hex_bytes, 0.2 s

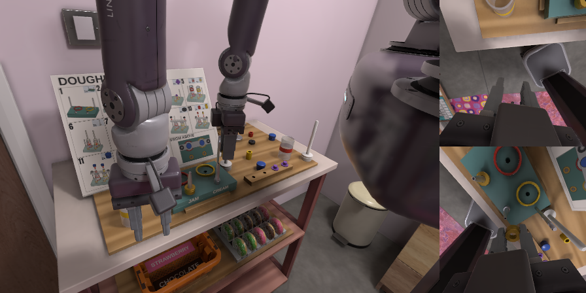R 39 299 511, 0 100 0, -17 0 99, 26. L -93 313 266, 0 100 0, 95 0 31, 33. Base. Camera 438, 3 49 87, 100 -7 0

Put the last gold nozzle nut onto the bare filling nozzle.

8D37A57EA7EE80876EFFF7FF7F9803800800800A67800800800
